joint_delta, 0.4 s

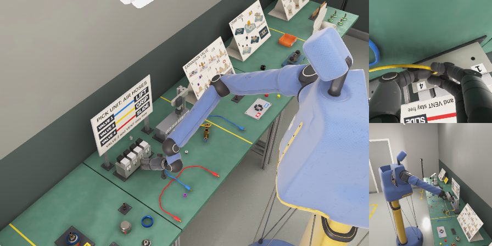R joints 56 27 -91 92 -60 -86 99, 835 -154 46, 72 -39 -57, 63 70 32, 0, tips 0 -11 159, 15 9 161, -15 3 159. Torso joints 909. Camera 312 1094 1699, 17 -68 -71, -97 -24 0

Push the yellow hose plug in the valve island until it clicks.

R503499495498503503500505t500492500i500507499m500513501
